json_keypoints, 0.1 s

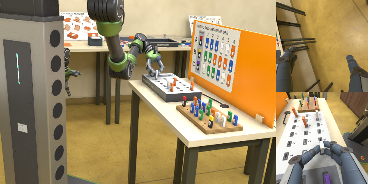R 525 -303 840, -66 -42 -62, -58 81 7, 3, tips 0 -10 144, 12 9 146, -12 11 146. L 510 221 700, 72 0 -69, -69 0 -72, 126, tips 0 75 145, 12 -74 147, -12 -74 147. Base. Camera -1029 -807 1263, 89 34 -31, 38 -93 5
{"right": {"points": [603.9, -253.1, 914.5, 531.4, -312.6, 838.8, 518.1, -294.1, 840.5], "thumb": [0.0, -10.1, 143.9], "index": [11.5, 9.3, 145.9], "middle": [-11.5, 10.5, 145.8]}, "left": {"points": [423.2, 221.4, 783.2, 459.1, 221.1, 647.4, 560.4, 221.3, 752.7], "thumb": [0.0, 75.2, 145.4], "index": [11.5, -74.1, 146.5], "middle": [-11.5, -74.1, 146.5]}, "base": [0.0, 0.0, 0.000]}

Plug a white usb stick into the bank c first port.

{"right": {"points": [603.6, -253.0, 904.9, 530.4, -311.4, 829.3, 518.7, -295.2, 830.7], "thumb": [0.0, 11.8, 131.5], "index": [11.5, -11.8, 134.9], "middle": [-11.5, -7.5, 136.8]}, "left": {"points": [423.2, 221.5, 783.0, 459.2, 221.3, 647.2, 560.4, 221.4, 752.6]}, "base": [-0.2, -0.1, 0.000]}
